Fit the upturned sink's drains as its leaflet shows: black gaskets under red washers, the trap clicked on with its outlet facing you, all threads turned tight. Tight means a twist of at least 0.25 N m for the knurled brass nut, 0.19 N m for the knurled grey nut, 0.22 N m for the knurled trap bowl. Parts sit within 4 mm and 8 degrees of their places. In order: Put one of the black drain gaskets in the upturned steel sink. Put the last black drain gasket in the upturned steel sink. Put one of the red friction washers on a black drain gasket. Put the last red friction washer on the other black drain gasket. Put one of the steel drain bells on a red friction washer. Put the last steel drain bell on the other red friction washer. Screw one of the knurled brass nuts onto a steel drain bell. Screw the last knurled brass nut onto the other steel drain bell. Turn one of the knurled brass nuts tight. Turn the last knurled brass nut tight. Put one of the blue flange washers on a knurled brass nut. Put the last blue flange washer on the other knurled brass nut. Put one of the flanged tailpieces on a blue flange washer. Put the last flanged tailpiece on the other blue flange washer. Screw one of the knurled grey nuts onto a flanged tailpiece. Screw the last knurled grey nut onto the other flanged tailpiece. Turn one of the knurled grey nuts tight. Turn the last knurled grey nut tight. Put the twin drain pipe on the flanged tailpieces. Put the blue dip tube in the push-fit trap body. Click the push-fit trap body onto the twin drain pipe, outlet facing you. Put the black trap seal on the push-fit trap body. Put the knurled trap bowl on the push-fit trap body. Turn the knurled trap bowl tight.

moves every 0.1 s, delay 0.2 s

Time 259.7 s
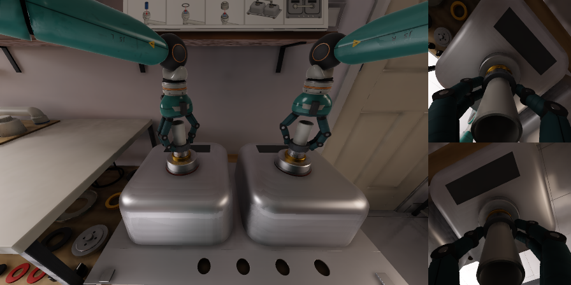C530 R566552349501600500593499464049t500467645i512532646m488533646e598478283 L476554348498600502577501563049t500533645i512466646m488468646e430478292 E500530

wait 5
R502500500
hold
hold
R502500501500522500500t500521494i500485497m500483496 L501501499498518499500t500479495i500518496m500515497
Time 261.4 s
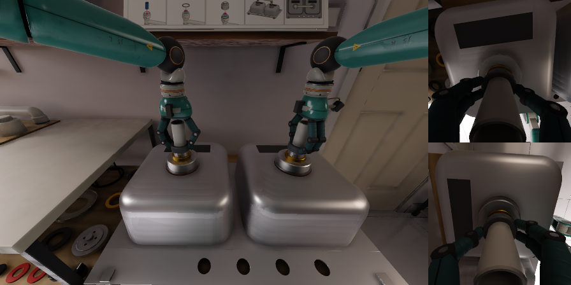C530 R566553349500600500490500400049t500467645i512532646m488533646e598480283 L475555347499600500594500465048t500532645i512466646m488469646e429478292 E500530

R502500500501554500500 L502501500500543500500
R501500500500553500500 L502501500499543500500
R501500500500553500500 L502501500499543500500
R501500500501553499500 L502501499499544500500
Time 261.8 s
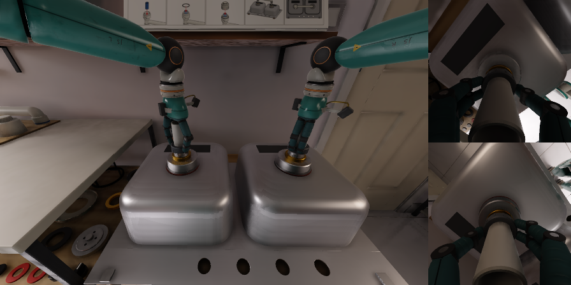C530 R566553349500600500422500438049t500467645i512532646m488533646e598480283 L475555348499600500555500416048t500532645i512466646m488469646e429478292 E500530

R501500500501553499500 L503501499500544500500
R501500500501553499500 L503501499499543499500
R501500500500553499500 L503501499499543499500
R501500501500553499500 L503501499499544500500
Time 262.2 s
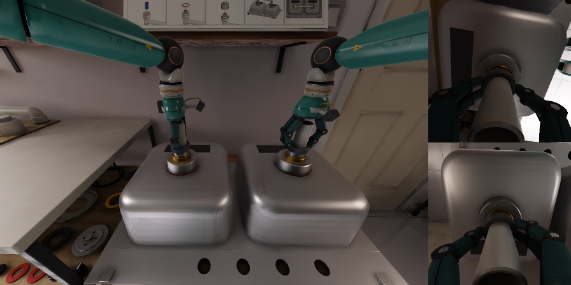C530 R566553348500600500400500502049t500467645i512532646m488533646e599481282 L474555348499600500502500400048t500532645i512466646m488469646e429478291 E500530

R501500501500549499500 L503501499499541500500
R501500500501531499500 L503501498499526500500
hold
hold
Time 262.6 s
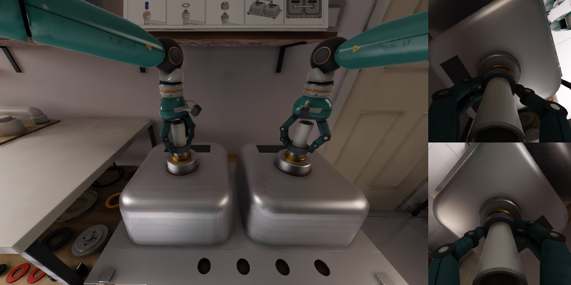C530 R566553348500600500429499570049t500467645i512532646m488533646e599482282 L474555348500600500444500417048t500533645i512466646m488469646e429478291 E500530

R502500501
hold
hold
R501500500500500500500 L500500500500500500500
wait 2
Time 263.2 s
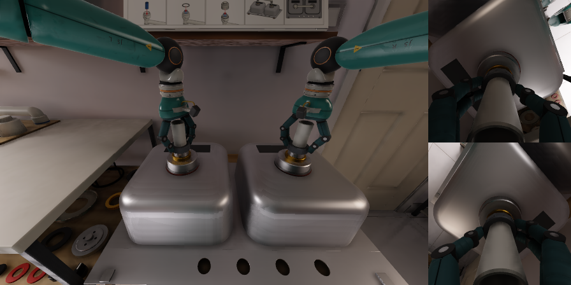C530 R566554348500600501430499571049t500467645i512532646m488533646e599482282 L474555348500600500443500418048t500533645i512466646m488469646e429478291 E500530

hold
R500500500500500500500 L500500500500500500500
hold
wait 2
Lt500479495m500516497
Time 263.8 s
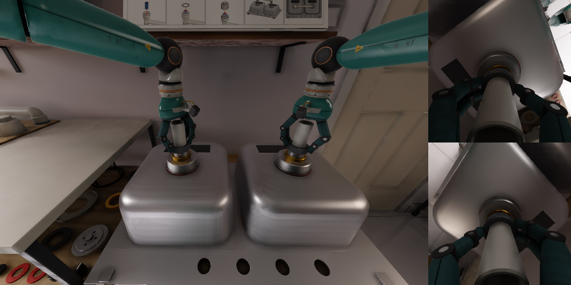C530 R565553348499600501430498572049t500467645i512532646m488533646e599482282 L474555348500600500443500418048t500533645i512466646m488469646e429478291 E500530

R501500500499499499500t500510498i500492499m500492499 L502501499t500490498i500509499m500508499
R502500501t500499500i500500501m500500501 L503501498499500500500t500501500i500500501m500499500
R502500501499498499500t500498500i500502500m500502500 L504501497499499500500t500501500i500498500m500498500
R502500500499494499500t500498500i500503500m500503500 L504502497499495500500t500503500i500497500m500497500
R502501500500477500500t500497500i500504500m500504500 L503501498500477500500t500503500i500497500m500497500
R501501500500459500500t500494500i500506500m500506500 L502501499500458500500t500507500i500494500m500494500
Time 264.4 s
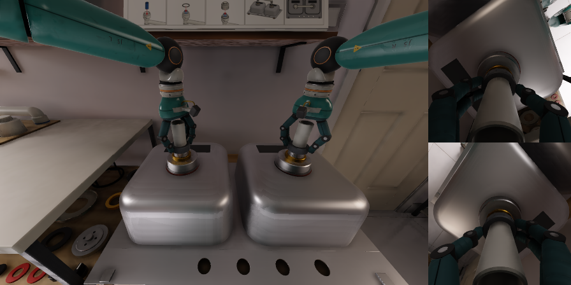C530 R566553349500600500428500570053t500464645i512534647m488535646e598482282 L475555348500600500445500416052t500535645i512464647m488466646e430478292 E500530

R500500500499450500500t500495500i500506500 L500500499500450500500i500497500m500494500
R499499501499448500500m500503500 L500500499500449500500i500498500
R500500501500448501500i500501500 L500500500501448500500m500498501
R500501500500448501500 L501500500501448500500
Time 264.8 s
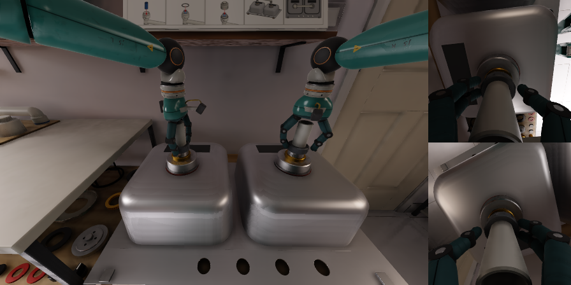C530 R566553349500600500401500516064t500459645i512540647m488540646e598481282 L475555347500600499503499400064t500541645i512460647m488460646e429478291 E500530

R500501500500448500500 L501500500500448500500m500501500
R500500501500449500500 L501500501500448500500m500501500
R500500501499449500500 L501500501500448500500
R499500500499448500500 L501500501500448500500
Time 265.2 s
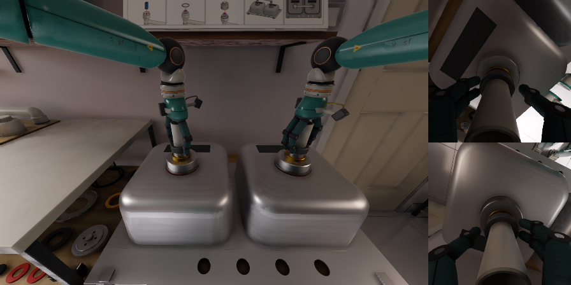C530 R566554349500600500418500442065t500459645i512541647m488540646e598480283 L475555347500600500572500431065t500542645i512460647m488459647e430478292 E500530

R499500500500448500500 L500500500501448500500
R500500500500449500500 L500500500501448500500
R500499500500448500500 L499500501500448500500
R499500500499448501500 L500501501500448500500
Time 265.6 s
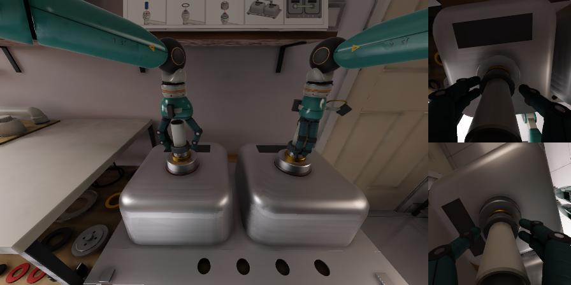C530 R566554349500600500473500404065t500459645i512541647m488540646e598480283 L476555348500600500600500492065t500542645i512460647m488460647e430478291 E500530

R499500500499449501500 L500500500500448500500
R499500500500449500500 L500500500500448500500
R500500500500448500500 L499500500500448500500
R500501499500448500500 L499500500501448500500
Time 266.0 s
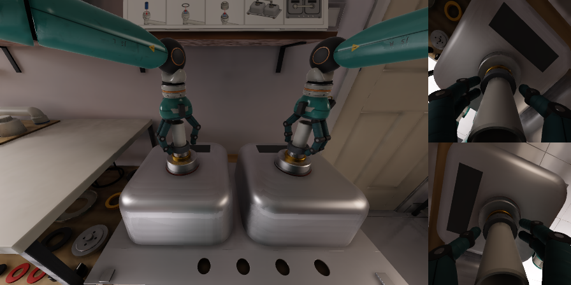C530 R566553349500600500548500412065t500459645i512541647m488540646e597480283 L476555348500600500576500565065t500542645i512460647m488460647e430479291 E500530

R500500499500448501500 L499500500501448500500
R500500499499448500500 L500500500500448500500
R500500500499449500500 L500501500500448500500
R500500500500449501500 L499501500500448500500
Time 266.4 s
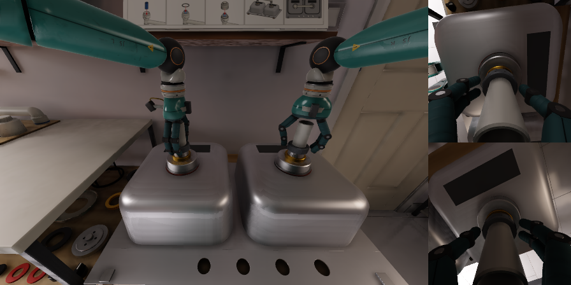C530 R566553349500600500598500481065t500459645i512541647m488540646e598479283 L475555348500600500498500600065t500542645i512460647m488460647e430479291 E500530

R500500499500448501500 L499500500500448500500
R500501499500448500500 L499500499500448500500
R500500500500449500500 L500500499500448500500
R501500500499449500500 L500500500500448500500
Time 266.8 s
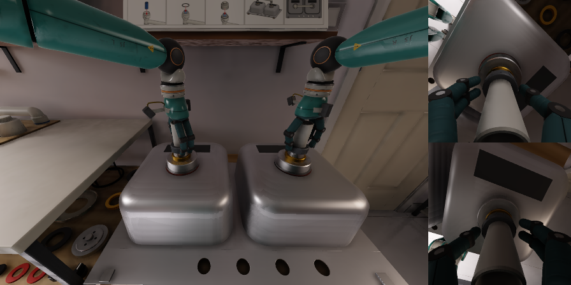C530 R566553349500600500588500547065t500459645i512541647m488540646e598479283 L475555348500600500435500576065t500542645i512460647m488460647e430479291 E500530

R501500500499448500500 L500500500501448500500
R501500499499448500500 L500500499501448500500
R500500500500448501500 L500500499500448500500
R500500500500452501500 L500500500500451500500
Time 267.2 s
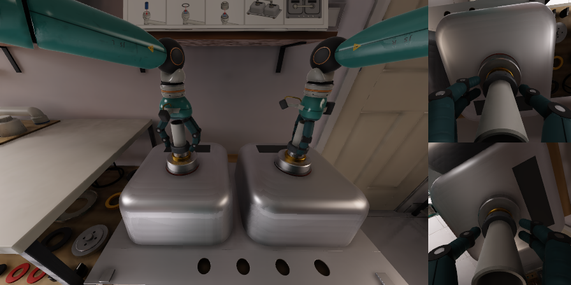C530 R566554349500600500530500595065t500459645i512541647m488540646e598478283 L475555348500600500400500509065t500542645i512460647m488460647e430480291 E500530

R501500500500470500500 L500500500500469500500
L500500500
hold
hold
